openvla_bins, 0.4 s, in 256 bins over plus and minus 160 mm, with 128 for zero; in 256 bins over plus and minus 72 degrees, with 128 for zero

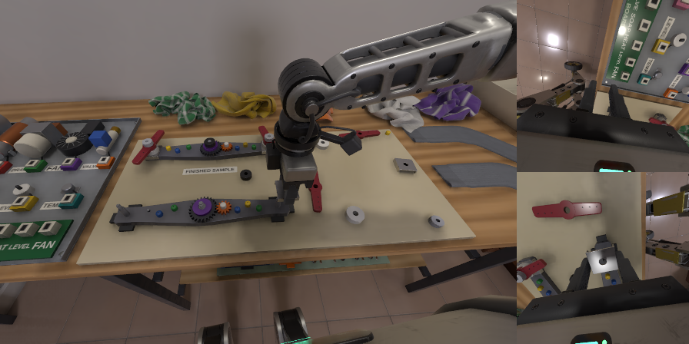R 59 33 409, 0 65 76, 7 76 -65, 46. L -467 85 263, 0 65 76, -7 -76 65, 24. Base. Head -10 49. Camera 1269, 0 -65 -76

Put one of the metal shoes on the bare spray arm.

120 131 129 128 128 128 83 128 128 128 128 128 128 56 128 128 128 128 128
